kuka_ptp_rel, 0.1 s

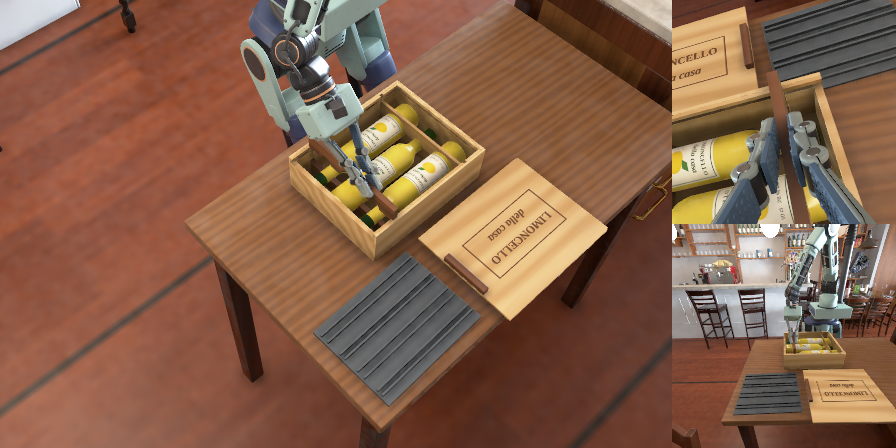R joints 30 31 -29 132 -75 -49 -147, 421 -294 128, 70 -2 -72, -2 -100 0, 10. Torso joints 368. Base. Camera 972 -900 1287, -39 37 -85, 68 73 1

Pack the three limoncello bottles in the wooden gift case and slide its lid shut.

PTP_REL {A1 0.24, A2 0.37, A3 0.08, A4 0.09, A5 0.38, A6 -0.48, A7 -0.60}
GRIP(0.0)
